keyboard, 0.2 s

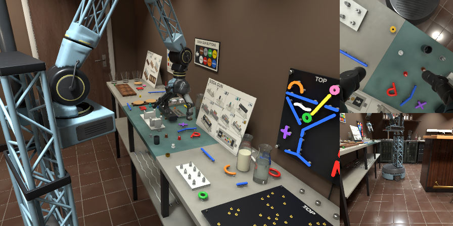R 36 456 1133, -5 100 -6, -78 0 62, 105, tips 0 -69 176, 30 125 157, 0 59 178, -30 125 157. Base. Camera 1554, 0 37 93, 100 0 0

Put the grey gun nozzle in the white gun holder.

> a35 f38 w16 k1 q3 x19 thumb 0 5 0 middle 0 -7 0
